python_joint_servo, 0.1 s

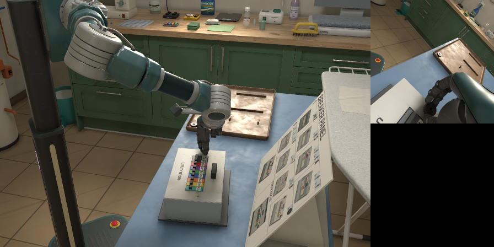R joints 75 107 -105 99 -48 58 83, 282 -460 95, -1 0 -100, 41 91 -1, 17, tips 14 31 124, 24 63 124, 7 64 125, -10 43 55, -22 42 51. Torso joints 797. Base. Camera -200 -1265 695, 40 78 -48, 88 -47 -1
arm.servo_j([1.313, 1.861, -1.836, 1.728, -0.833, 1.006, 1.454])
arm.gripper.move(0.017)
arm.move_thumb(0.014, 0.031, 0.124)
arm.move_index(0.024, 0.063, 0.124)
arm.move_middle(0.007, 0.064, 0.125)
arm.move_ring(-0.010, 0.043, 0.055)
arm.move_little(-0.022, 0.042, 0.051)
torso.move(0.797)
base.move(0.000, 0.000, 0.000)

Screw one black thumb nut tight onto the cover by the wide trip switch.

arm.servo_j([1.266, 1.991, -1.855, 1.893, -0.881, 0.641, 1.853])
arm.gripper.move(0.002)
arm.move_thumb(0.018, 0.058, 0.114)
arm.move_index(0.022, 0.052, 0.121)
arm.move_middle(0.006, 0.051, 0.120)
arm.move_little(-0.021, 0.041, 0.051)
